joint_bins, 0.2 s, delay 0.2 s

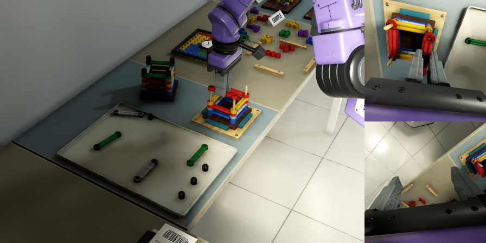R joints 151 10 56 112 -13 -73 88, 359 8 1042, 0 0 -100, 0 100 0, 94. L joints 150 -4 -9 120 25 -36 19, 431 285 895, 0 0 -100, -48 88 0, 14. Torso joints 724. Base. Camera -454 886 1622, 69 -37 -62, -48 -88 0

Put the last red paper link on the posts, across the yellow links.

128 128 128 128 128 128 128 255 119 130 129 126 127 137 125 26 128 128 128 128
